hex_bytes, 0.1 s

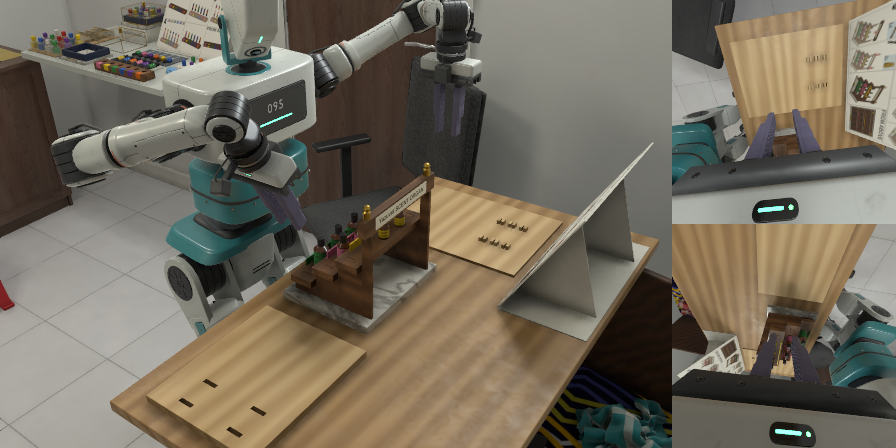R -99 613 1071, 28 89 37, -80 0 60, 28. L 239 640 1519, 0 100 0, 80 0 -60, 32. Base. Camera 922, -2 51 86, 100 3 0

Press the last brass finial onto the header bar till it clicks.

done
